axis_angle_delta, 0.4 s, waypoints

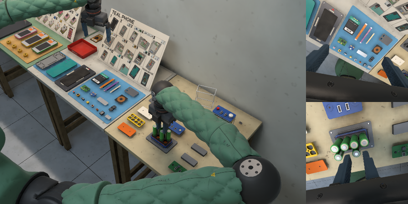R 580 -370 908, 0 0 -100, -36 -93 0, 25. L 846 56 1096, 0 0 -100, 0 -100 0, 110. Camera -188 -636 1882, 66 26 -71, 37 -93 0

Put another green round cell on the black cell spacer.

right position: 5.4 0.9 3.1; rotation: -0.94 -0.34 0.04 0.4; gripper: 3.0
left position: -0.1 0.1 0.1
